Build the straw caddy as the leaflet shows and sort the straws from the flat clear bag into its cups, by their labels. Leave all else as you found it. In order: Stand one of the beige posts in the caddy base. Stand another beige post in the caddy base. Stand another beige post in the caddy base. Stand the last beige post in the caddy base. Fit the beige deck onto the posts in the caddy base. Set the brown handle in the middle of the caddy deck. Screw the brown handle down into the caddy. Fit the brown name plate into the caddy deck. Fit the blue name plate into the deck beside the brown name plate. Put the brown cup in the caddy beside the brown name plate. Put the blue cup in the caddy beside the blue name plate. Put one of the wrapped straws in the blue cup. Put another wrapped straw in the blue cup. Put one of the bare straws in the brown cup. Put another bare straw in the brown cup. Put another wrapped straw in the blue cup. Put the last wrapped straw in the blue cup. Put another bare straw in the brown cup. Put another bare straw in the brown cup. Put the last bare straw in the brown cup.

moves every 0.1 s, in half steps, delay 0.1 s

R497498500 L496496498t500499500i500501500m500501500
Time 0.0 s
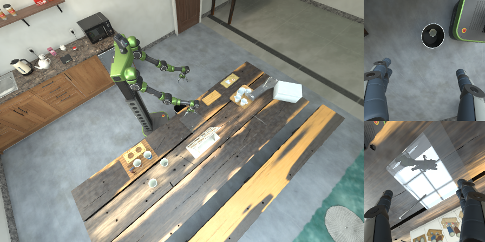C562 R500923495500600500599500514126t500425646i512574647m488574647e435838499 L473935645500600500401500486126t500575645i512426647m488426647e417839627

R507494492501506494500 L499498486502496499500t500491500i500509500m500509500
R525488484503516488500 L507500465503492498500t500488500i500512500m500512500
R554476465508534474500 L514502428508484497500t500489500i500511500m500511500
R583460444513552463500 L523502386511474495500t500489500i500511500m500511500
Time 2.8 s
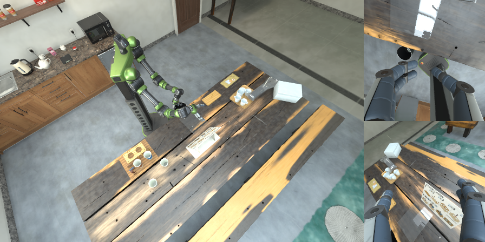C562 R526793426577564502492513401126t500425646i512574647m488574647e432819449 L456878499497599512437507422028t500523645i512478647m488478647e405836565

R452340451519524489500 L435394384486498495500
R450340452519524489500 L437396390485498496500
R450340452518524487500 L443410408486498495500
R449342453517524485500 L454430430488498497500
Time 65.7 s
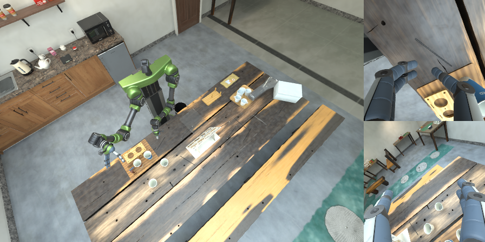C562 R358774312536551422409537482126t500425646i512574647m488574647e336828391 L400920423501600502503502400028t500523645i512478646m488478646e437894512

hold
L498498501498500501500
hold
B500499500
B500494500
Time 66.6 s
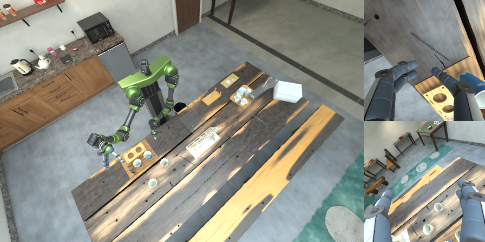C562 R356773310536551422409537482126t500425646i512574647m488574647e332828388 L395919420500600500501500400028t500523645i512478646m488478646e432893509

B499451502
B500447502
B499445502
B499445502
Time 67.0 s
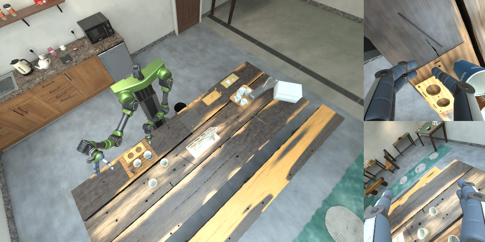C562 R339774297537551422409537482126t500425646i512574647m488574647e317828376 L379920407500600500501500400028t500523645i512478646m488478646e416893497

B499448502
B500452501
B500458501
B500465501
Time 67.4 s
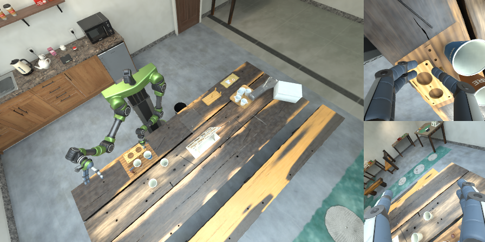C562 R323774283537551422409537481126t500425646i512574647m488574647e301828362 L362920394500600500502500400028t500523645i512478646m488478646e400893484

B499474501
B499484500
hold
hold
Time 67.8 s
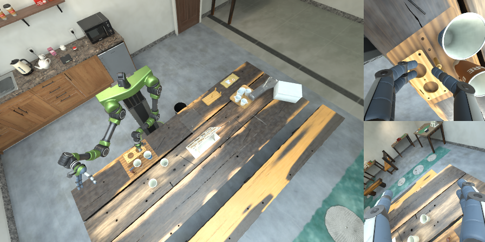C562 R315775276537551423409537481126t500425646i512574647m488574647e292828355 L354920387500600500502500400028t500523645i512478646m488478646e391894478

hold
hold
hold
hold
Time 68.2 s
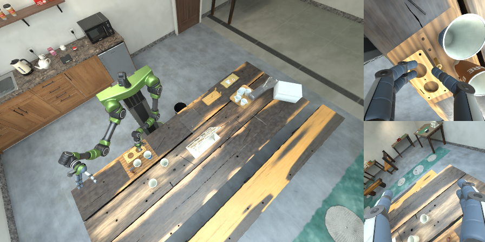C562 R316774277537551422409537481126t500425646i512574647m488574647e292828355 L354919387500600500502500400028t500523645i512478646m488478646e390893477

hold
hold
hold
hold
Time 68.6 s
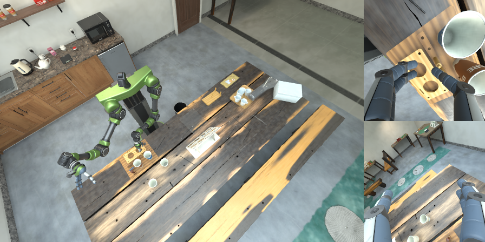C562 R314774276537551423409537481126t500425646i512574647m488574647e291828355 L353920387500600500502500400028t500523645i512478646m488478646e390893477

hold
hold
hold
L495498489
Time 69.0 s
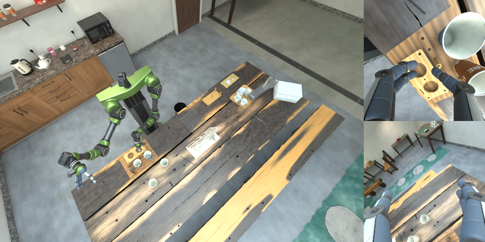C562 R315774276537551422409537481126t500425646i512574647m488574647e292828355 L354920387500600500502500400028t500523645i512478646m488478646e390893477

L490498473498500501500
L480502445497500502500
L471510427
L473522433498500501500
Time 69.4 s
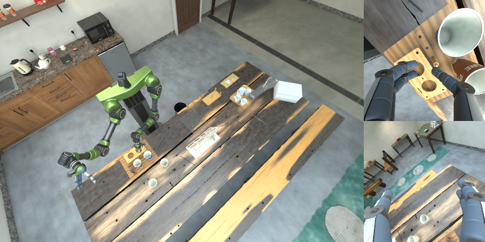C562 R315774276537551422409537481126t500425646i512574647m488574647e292828355 L352920383500600500502500400028t500523645i512478646m488478646e389892474

L481530450502500499500
L489532475
L497524492
L500516500
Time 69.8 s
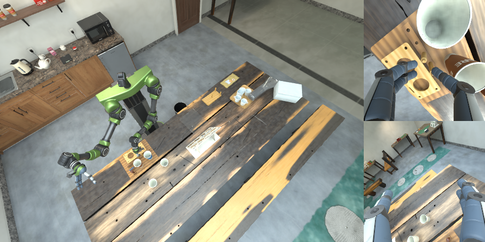C562 R315774276537551422409537481126t500425646i512574647m488574647e292828355 L348924373500600500502500400028t500523645i512478646m488478646e386887467

hold
hold
hold
hold
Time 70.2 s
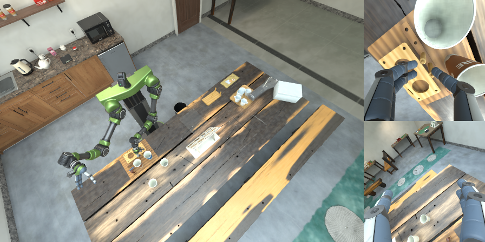C562 R315774276537551422409537481126t500425646i512574647m488574647e292828355 L348926373500600500502500400028t500523645i512478646m488478646e386887467

hold
L501498504
hold
L501508504
L502526506500498500500
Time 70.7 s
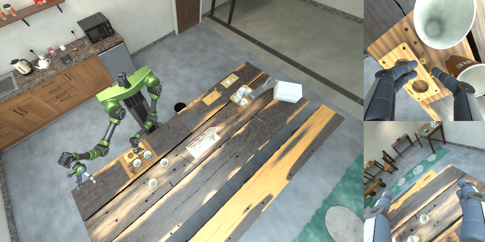C562 R315774276537551422409537481126t500425646i512574647m488574647e292828355 L348926373500600500502500400028t500523645i512478646m488478646e386888467

L503548508
L505562506
L504560505
L502546503
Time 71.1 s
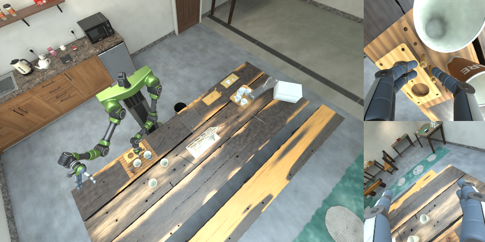C562 R315774276537551422409537481126t500425646i512574647m488574647e292828355 L348931374500600500503500400028t500523645i512478646m488478646e386888468

L500528503
hold
hold
hold
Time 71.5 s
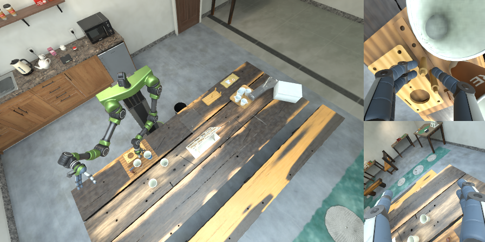C562 R315774276537551422409537481126t500425646i512574647m488574647e292828355 L349939374500600500503500400028t500523645i512478646m488478646e387889469

Lt500496500i500504500m500504500
hold
Li500504500m500504500
Lt500496500i500504500m500504500
Li500504500m500504500
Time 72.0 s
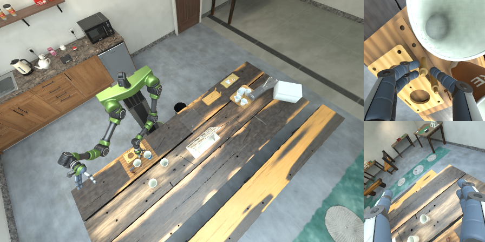C562 R315774276537551422409537481126t500425646i512574647m488574647e292828355 L349939374500600500503500400020t500519645i512482646m488482646e387889469

Lt500496500i500504500m500504500
Lt500496500i500505500m500504500
Li500504500m500504500
Li500505500m500505500
Lt500497499i500503499m500503499
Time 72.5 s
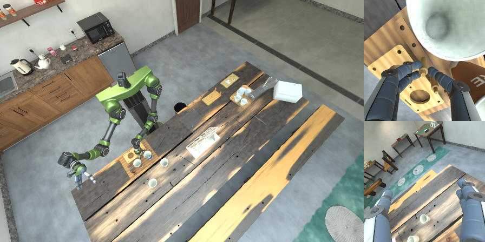C562 R315774276537551422409537481126t500425646i512574647m488574647e292828355 L349939374500600500503500400011t500515645i512487647m488487647e387889469

Lt500487494i500509496m500509496
Lt500479489i500515492m500515492
Lt500478488i500517492m500516492
Lm500516492
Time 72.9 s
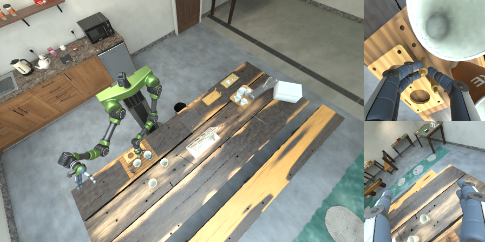C562 R315774276537551422409537481126t500425646i512574647m488574647e292828355 L349939374500600500503500400007t500513644i512489646m488489646e387889469

Lt500480490
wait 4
L501496502
hold
hold
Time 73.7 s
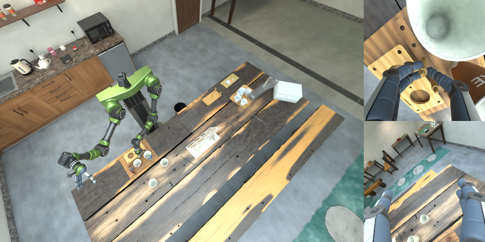C562 R315774276537551422409537481126t500425646i512574647m488574647e292828355 L349939374500600500503500400006t500512643i512489646m488489646e387889469

L502480503
L503458500498498501500
L509418489501482509500
L518382470504464519500
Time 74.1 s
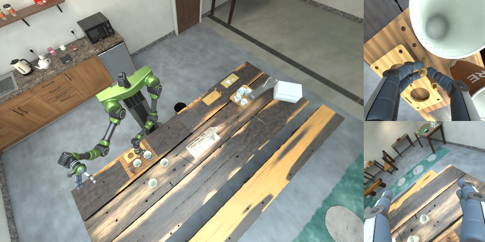C562 R315774276537551422409537481126t500425646i512574647m488574647e292828355 L349935374500600500504500400006t500512643i512489646m488489646e387889469

L533358454505444531500
L550352439503434538500
L572364425499428543500
L591380414493426545500
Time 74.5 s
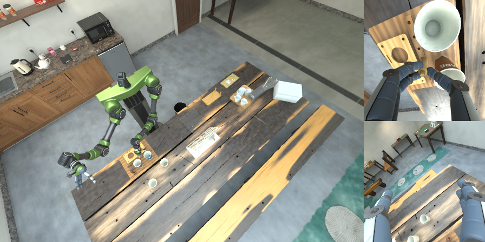C562 R315774276537551422409537481126t500425646i512574647m488574647e292828355 L353917367486599500527504404006t500512643i512489646m488489646e387885461

L611404409489428545500
L626424405485430543500
L638444407482434543500
L645458411480438540500
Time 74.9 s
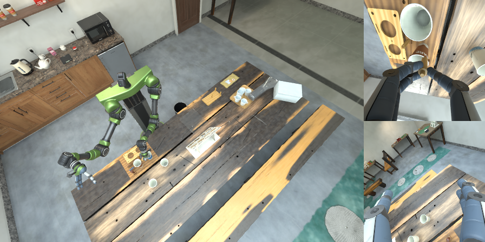C562 R315774276537551422409537481126t500425646i512574647m488574647e292828355 L368900352464592486561512422006t500512643i512489646m488489646e395880452

L651468419477442537500
L656472425476444535500
L660476435476444535500
L665478444474446536500
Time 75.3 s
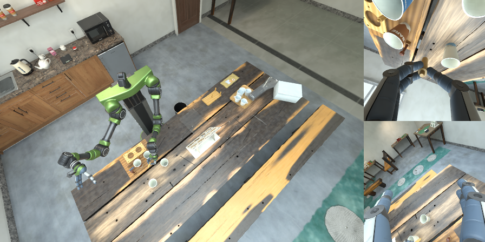C562 R315774276537551422409537481126t500425646i512574647m488574647e291828355 L394893335453578459582521447005t500512643i512490646m488489646e406878449

L669482453473448534500
L672482464473448534500
L673482472475450533500t500482491i500516492m500517492
L673480480475450533500
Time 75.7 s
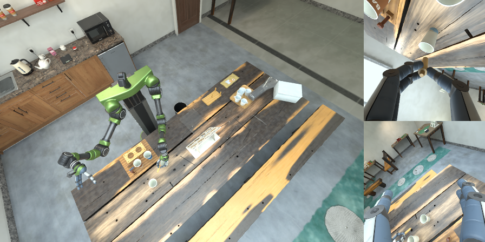C562 R315774276537551422409537481126t500425646i512574647m488574647e291828355 L421890326455562436589532469005t500512643i512490646m488489646e416877449

L673478490474450532500
L673478500474450532500
L673476510473452534500
L675476518473452534500
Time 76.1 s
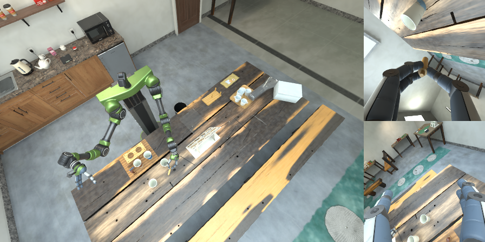C562 R315774276537551422409537481126t500425646i512574647m488574647e291828355 L446887323464546419588544485005t500512643i512490645m488489646e426877451

L673474527474452536500
L671472534476452535500
L668470540477452537500
L666468547476452538500
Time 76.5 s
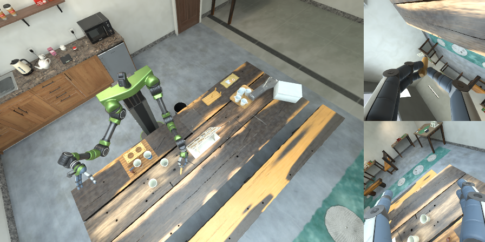C562 R315774276537551422409537481126t500425646i512574647m488574647e291828355 L477882326482526405578562502005t500512643i512490645m488489646e435877454

L663466554477452539500
L660466564478452541500
L658462570479452543500
L654462575479452545500
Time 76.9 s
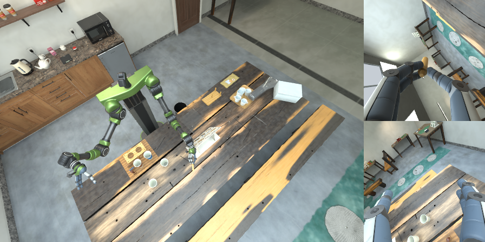C562 R315774276537551422409537481126t500425646i512574647m488574647e291828355 L504876334504512401560579512005t500512643i512490645m488489646e443876457

L650462583478450548500
L647464589478450548500
L642468597479450550500
L640472603480450547500
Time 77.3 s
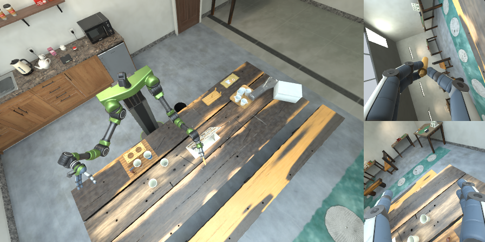C562 R315774276537551422409537481126t500425646i512574647m488574647e291828355 L529871347528505404534593515005t500512643i512490645m488489646e451874460

L634478612480450547500
L631484618477450544500
L625490624476450542500
L620498627476450538500
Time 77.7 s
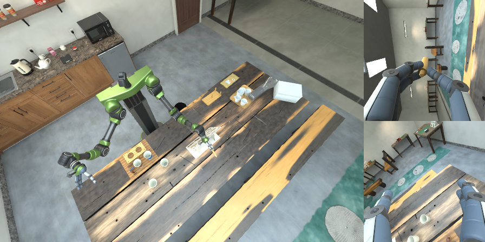C562 R315774276537551422409537481126t500425646i512574647m488574647e291828355 L552867364552505415505599509005t500512643i512490645m488489646e459871465

L616502631474452536500
L611508635475452533500
L606512641474452532500
L601516644474452529500
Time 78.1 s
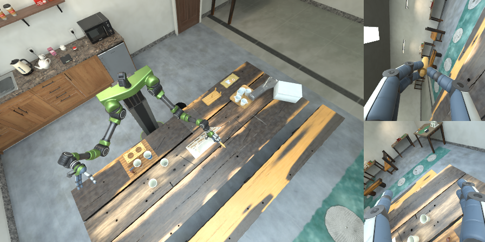C562 R315774276537551422409537481126t500425646i512574647m488574647e291828355 L569868382570507429486599496005t500512643i512490645m488489646e465871471

L594518649473452527500
L585520643474456526500
L558516606481468519500
L532508561
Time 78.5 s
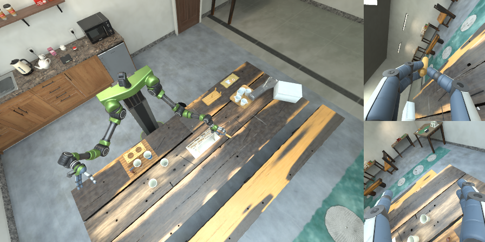C562 R315774276537551422409537481126t500425646i512574647m488574647e291828355 L587871408586511450473593474005t500512643i512490645m488489646e469871478

hold
hold
hold
hold
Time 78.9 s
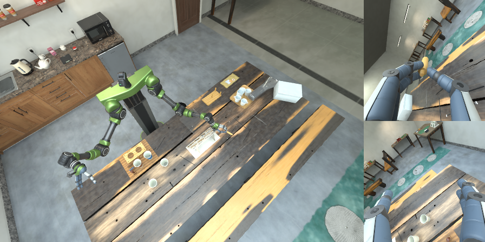C562 R315774276537551422409537481126t500425646i512574647m488574647e291828355 L589872413588512454472591470005t500512643i512490645m488489646e470871481

L521508552490484507500t500482492i500517492m500518491
L543518600480470517500
L559526645473458524500
L561528661470456527500
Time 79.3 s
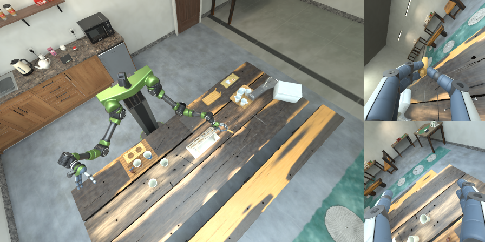C562 R315774276537551422409537481126t500425646i512574647m488574647e291828355 L593873421591514462471588463005t500512644i512490645m488489645e471871483

L554532666470454527500
L547534666470452527500
L538534668470452530500
L530534669468452531500
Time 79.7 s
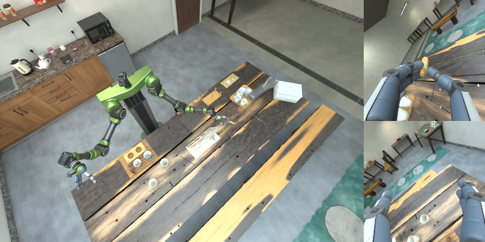C562 R315774277537551422409537481126t500425646i512574647m488574647e291828355 L602879448595524483470575441005t500512644i512490645m488489645e473872491

L518536670468452534500
L509540672467450536500
L496542671467450539500
L486542671467450539500
